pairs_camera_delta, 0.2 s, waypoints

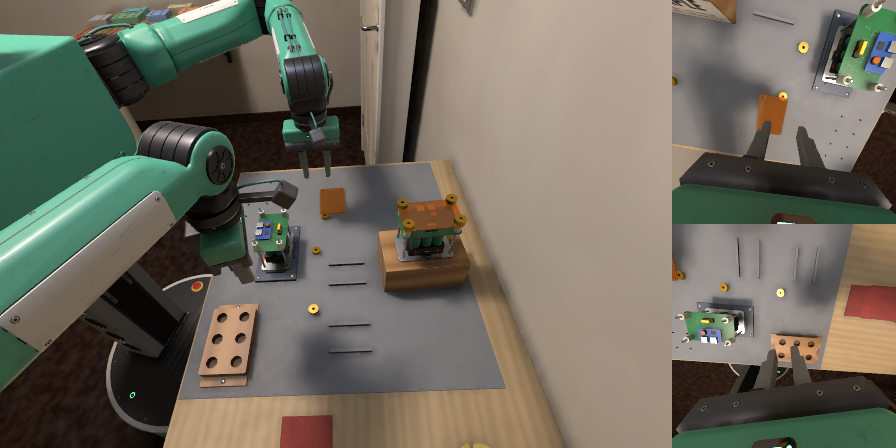R -140 68 490, 7 66 75, 27 71 -65, 20. L -43 -120 721, 7 67 74, -100 8 2, 38. Base. Camera 592, -7 -66 -75

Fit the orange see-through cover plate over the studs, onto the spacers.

R: position x=+0 y=+0 z=+0 rotation rx=+0.0 ry=-0.2 rz=+0.4 | L: position x=+20 y=+4 z=+40 rotation rx=+1.2 ry=-0.1 rz=-0.1 grip=+31 | base forward=+0 left=+0 turn_left=+0.0
